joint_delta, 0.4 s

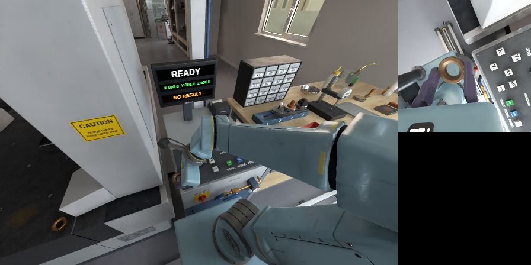R joints -18 -23 0 144 20 56 86, 248 144 244, 13 49 -86, 97 -26 0, 44. Torso joints 494. Base. Camera 17 158 636, 68 -23 -70, -32 -95 0

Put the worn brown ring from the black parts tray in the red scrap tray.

R500500500499500500500490 B499371500
